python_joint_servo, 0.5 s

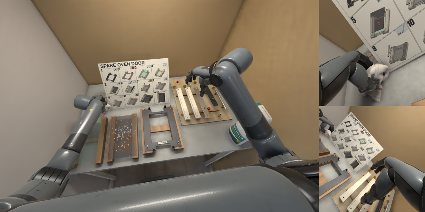R joints 7 39 -5 133 40 -89 15, 503 -240 248, 0 0 -100, 94 34 0, 85, tips 17 -4 123, 28 97 125, 6 97 125, -17 97 121. L joints 16 25 -18 77 13 -51 26, 636 301 -4, 0 -1 -100, -100 -8 0, 36, tips 17 -19 123, 26 -71 124, 6 -72 125, -15 -74 121. Torso joints 761. Base. Camera 122 -10 674, 57 -8 -82, -14 -99 0
right.servo_j([0.126, 0.680, -0.092, 2.326, 0.690, -1.561, 0.261])
right.gripper.move(0.085)
right.move_thumb(0.017, -0.004, 0.123)
right.move_index(0.028, 0.097, 0.125)
right.move_middle(0.006, 0.097, 0.125)
right.move_ring(-0.017, 0.097, 0.121)
left.servo_j([0.286, 0.430, -0.322, 1.338, 0.234, -0.892, 0.457])
left.gripper.move(0.036)
left.move_thumb(0.017, -0.019, 0.123)
left.move_index(0.026, -0.071, 0.124)
left.move_middle(0.006, -0.072, 0.125)
left.move_ring(-0.015, -0.074, 0.121)
torso.move(0.761)
base.move(0.000, 0.000, 0.000)

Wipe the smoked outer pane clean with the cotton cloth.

right.move_thumb(0.017, -0.004, 0.124)
left.gripper.move(0.022)
left.move_thumb(0.017, -0.026, 0.123)
left.move_index(0.025, -0.063, 0.124)
left.move_middle(0.006, -0.063, 0.125)
left.move_ring(-0.015, -0.063, 0.121)
